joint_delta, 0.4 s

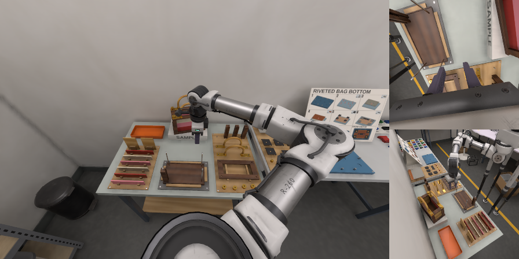R joints 57 101 -89 114 -79 86 -34, 691 7 182, 0 1 -100, 100 0 0, 41. Torso joints 675. Base. Camera 252 3 664, 72 3 -70, 4 -100 0

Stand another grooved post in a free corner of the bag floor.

R498491488337492520340500 B500500500
